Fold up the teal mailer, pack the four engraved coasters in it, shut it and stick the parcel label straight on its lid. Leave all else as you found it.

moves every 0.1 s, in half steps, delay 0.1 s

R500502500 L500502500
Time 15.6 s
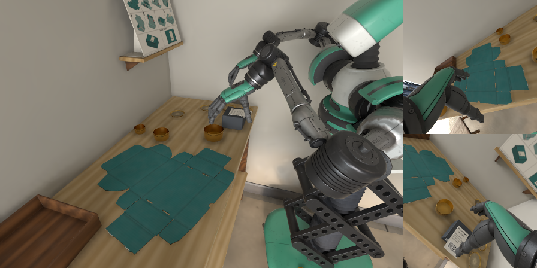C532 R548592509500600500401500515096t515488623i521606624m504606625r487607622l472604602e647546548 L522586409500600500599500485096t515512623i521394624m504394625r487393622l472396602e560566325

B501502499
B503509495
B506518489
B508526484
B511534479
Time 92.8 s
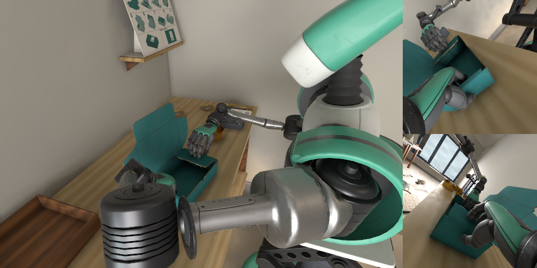C532 R497640428473584453457446428044t515517625i521576625m504576625r487577622l472579609e599625457 L469650380500600499441499419003t514463623i522444624m505445621r488446621l473445609e478564293

R495514491532500480500
R497514492532500480500m499499500
R497516492532500480500t500501499i500499500
R497518492532500480500m500498501
R495522493532500480500 Lt504469485
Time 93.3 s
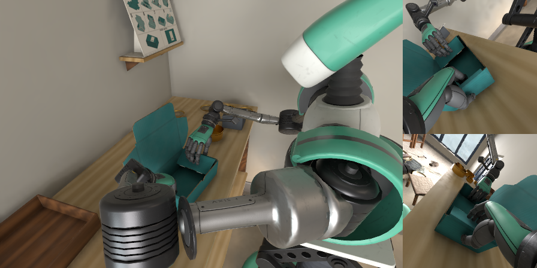C532 R496643427488597480450476417045t515517624i521576625m503577625r487577622l472579609e593620461 L469650380500600499441499419003t514463623i522444624m505445621r488446621l473445609e478564293

R496528494532500480500
R498534495531500482500t500501500
R497538496525500485500
R498528499515500492500
R500512500506500496500t500501501
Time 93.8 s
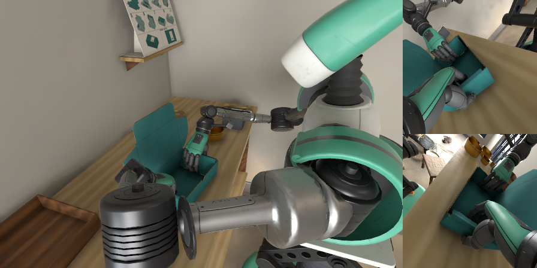C532 R496651427504600507449508414044t515517624i521576625m504576626r487577622l472579609e584617462 L469650380500600499441499419003t515463623i522444624m505445621r488446621l473445609e478564293

hold
hold
R501508498503498499500t500502500m500498500r500498500l500499500
R503512499503496499500t500509499i500496500m500497499r500494500l500494500
R504508502501496498500r500494500l500493500
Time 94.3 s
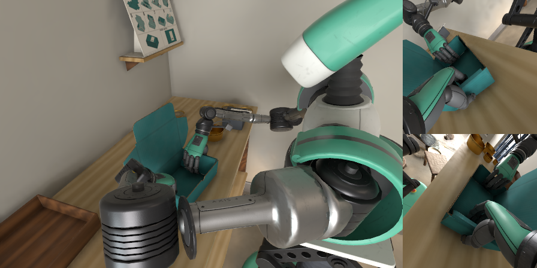C532 R496652427505600509450510414044t515517625i521576625m504576626r487576622l473578609e583617462 L469650380500600499441499419003t515463623i522444624m505445621r488446621l473445609e478564293

R503504504501496498500t501510498i500495499m500496499r500495500 Lt505469485r500504498
R503502504499496502500t501511498i500495499m500496499r500496500l500497500
R505502504496496503500t501511498i500494499m500496499
R506500505494494504500t501511498m500496499l500498500
R504498506493494505500t501511498i500494499m500496500r500498500
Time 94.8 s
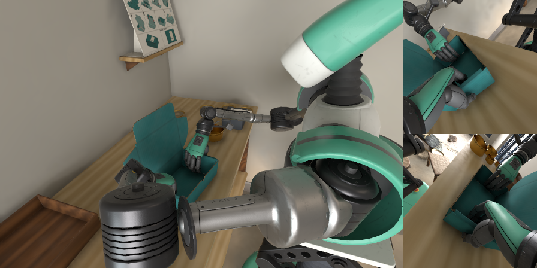C532 R497652428503600507454508412031t515525624i521571625m504571624r487569622l473571609e584617462 L469650380500600499441499419003t515463623i522444624m505445621r487446621l473445609e478564293

R504498506491496505500t500511498i500493499m500496500r500498500l500498500
R503500508488496505500t500511498i500492499m500496500r500498500l500498500
R505500509483498507500t500512497i499492499m500496499r500497500l500497500
R505498507480500508500t501513496i499492498m500496499r500497500l500497500
R504498506482500509500t501513497i500491498m500496499r500497500l500497500
